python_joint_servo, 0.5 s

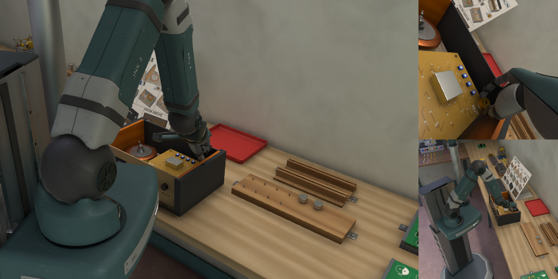R joints -75 35 127 -26 -12, 184 491 87, 15 9 -98, 10 99 11, 0, tips 4 39 124, 27 62 125, 6 44 71. Torso joints 649. Base. Camera 334 -534 722, -12 87 -48, 99 16 5
arm.servo_j([-1.308, 0.615, 2.217, -0.456, -0.201])
arm.gripper.move(0.000)
arm.move_thumb(0.004, 0.039, 0.124)
arm.move_index(0.027, 0.062, 0.125)
arm.move_middle(0.006, 0.044, 0.071)
torso.move(0.649)
base.move(0.000, 0.000, 0.000)

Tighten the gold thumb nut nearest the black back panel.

arm.servo_j([-1.305, 0.615, 2.216, -0.455, -0.202])
arm.move_thumb(0.021, 0.052, 0.118)
arm.move_index(0.017, 0.052, 0.121)
base.move(0.000, 0.000, 0.001)
